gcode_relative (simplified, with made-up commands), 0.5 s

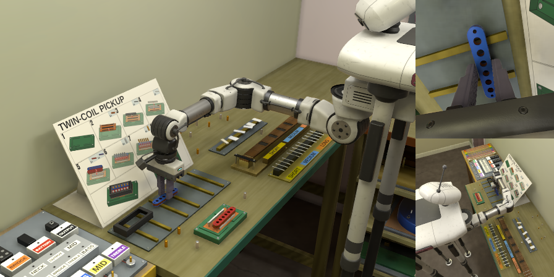R 652 380 34, 0 0 -100, 100 -7 0, 21. Base. Camera -175 1440 910, 48 -75 -45, -83 -55 3

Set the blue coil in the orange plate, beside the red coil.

G91 G1 X-1.9 Y-0.3 Z14.1 A0.0 B0.0 C0.2 S12.6
